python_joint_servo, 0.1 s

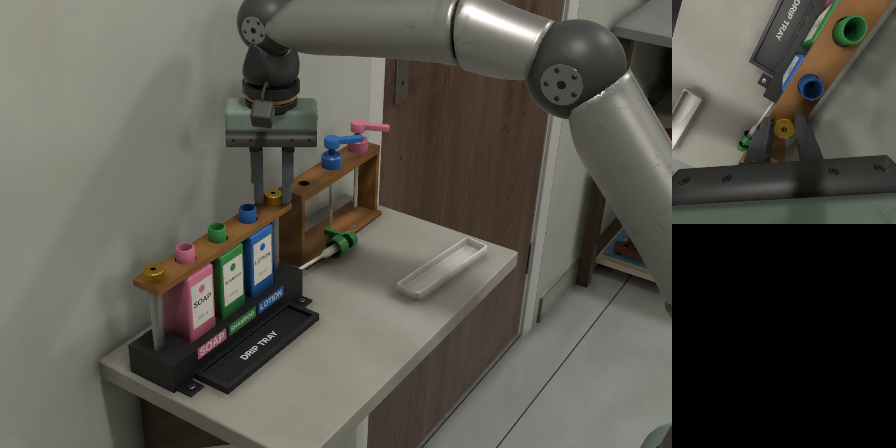R joints -7 32 -1 66 1 82 59, 630 67 155, -1 1 -100, 81 59 0, 24. Torso joints 380. Camera -46 937 742, 48 -72 -50, -83 -56 2
arm.servo_j([-0.120, 0.563, -0.020, 1.149, 0.020, 1.438, 1.038])
arm.gripper.move(0.024)
torso.move(0.380)

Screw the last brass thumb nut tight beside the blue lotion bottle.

arm.servo_j([-0.179, 0.564, -0.127, 1.152, 0.069, 1.430, 1.514])
arm.gripper.move(0.016)
